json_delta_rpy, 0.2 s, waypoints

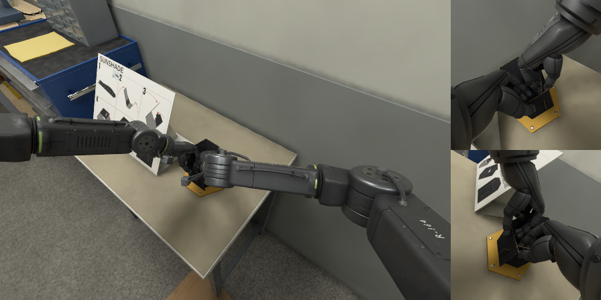R 516 85 95, 8 12 -99, 97 23 11, 1, tips 13 33 105, 21 46 105, 6 48 105, -8 37 47, -19 35 43. L 530 126 98, -18 -20 -96, -79 61 2, 15, tips 12 -25 105, 20 -53 105, 6 -53 105, -8 -34 56, -17 -33 50. Base. Head 3 49. Camera 133 5 646, 66 3 -75, 5 -100 0

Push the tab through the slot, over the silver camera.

{"right": {"position": {"x": 2.1, "y": -1.1, "z": 4.5}, "grip": 0.11, "thumb": {"thumb_x": 0.0, "thumb_y": -6.0, "thumb_z": 0.0}, "index": {"index_x": 0.0, "index_y": 5.0, "index_z": 0.0}, "middle": {"middle_x": 0.0, "middle_y": 5.0, "middle_z": 0.0}, "ring": {"ring_x": 0.0, "ring_y": -1.0, "ring_z": 1.0}, "little": {"little_x": 0.0, "little_y": 0.0, "little_z": 1.0}}, "left": {"position": {"x": -0.7, "y": -0.1, "z": 21.4}, "rotation": {"roll": 0.0, "pitch": 0.1, "yaw": 0.0}, "grip": 0.18, "thumb": {"thumb_x": 0.1, "thumb_y": 0.6, "thumb_z": -0.2}, "index": {"index_x": 0.0, "index_y": 0.7, "index_z": 0.3}, "middle": {"middle_x": -0.4, "middle_y": 0.2, "middle_z": 0.2}, "ring": {"ring_x": -0.1, "ring_y": 0.0, "ring_z": -0.2}, "little": {"little_x": -0.2, "little_y": 0.0, "little_z": -0.3}}, "base": {"forward": 0.2, "left": 0.0, "turn_left": 0.0}}
